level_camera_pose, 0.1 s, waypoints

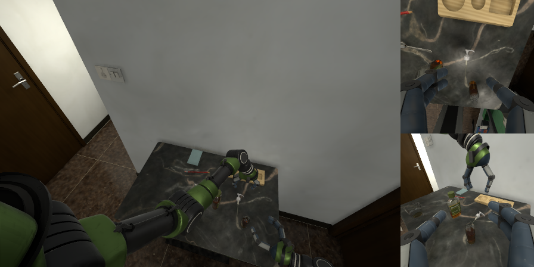R 269 831 239, -40 21 89, 91 0 41, 76, tips 0 -47 145, 12 46 146, -12 46 147. L 230 861 442, 0 100 -1, 97 0 -24, 70, tips 0 44 145, 12 -43 147, -12 -43 147. Base. Camera 1054, 0 72 69, 100 0 0
R567708310460521589591500541076t500500500i500500500m500500500 L558715360500600499597500476070t500500500i500500500m500500500 B500500500

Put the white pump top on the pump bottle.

R568708310460521589591500541077t500499500 L558715360501600500597499476070t500500499
